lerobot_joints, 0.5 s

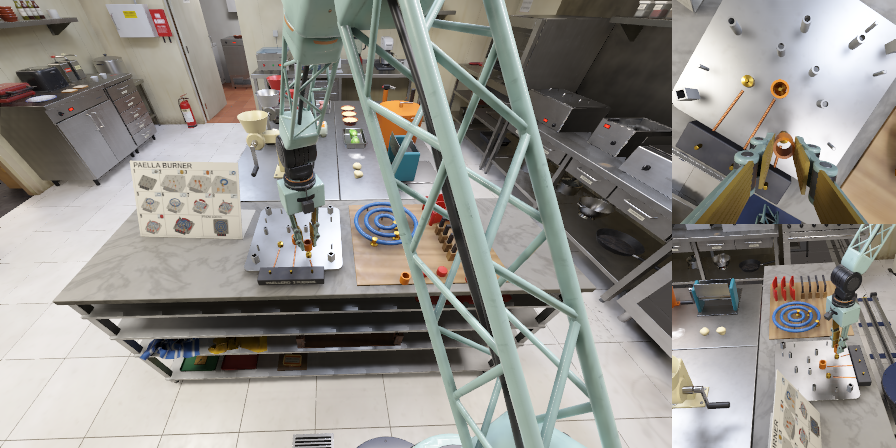R joints -24 36 112 -1 32 1, 676 291 100, 0 -1 -100, 40 -91 1, 30. Torso joints 169. Camera 64 208 726, 74 -2 -67, -3 -100 0
{"j1.pos": -24.4, "j2.pos": 36.4, "j3.pos": 111.5, "j4.pos": -0.7, "j5.pos": 32.3, "j6.pos": 1.1, "grip.pos": 17, "t1.pos": 168.9}

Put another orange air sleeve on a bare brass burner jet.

{"j1.pos": -24.3, "j2.pos": 37.1, "j3.pos": 112.2, "j4.pos": -0.5, "j5.pos": 30.5, "j6.pos": 0.9, "grip.pos": 0, "t1.pos": 169.0}
